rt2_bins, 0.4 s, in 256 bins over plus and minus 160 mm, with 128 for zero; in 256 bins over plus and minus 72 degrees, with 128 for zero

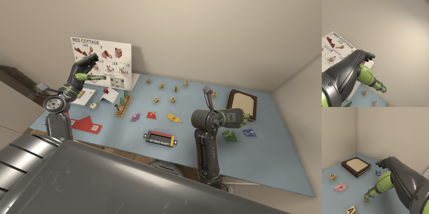R 422 -198 169, 56 -20 -81, 13 -94 32, 96, tips 15 -12 123, 21 106 124, 4 106 125, -13 107 122, -28 104 102. L 414 403 302, 70 -72 0, -67 -66 -35, 96, tips 15 12 123, 21 -106 124, 4 -106 125, -13 -107 122, -28 -104 102. Base. Camera 89 22 608, 54 16 -83, 28 -96 0

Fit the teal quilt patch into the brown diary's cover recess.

0 114 135 111 152 126 113 0 128 128 128 128 128 128 128 128 128 128 128 128 128 128 128 128 128 128 128 128 128 0 128 128 128 128 128 128 128 128 128 128 128 128 128 128 128 128 128 128
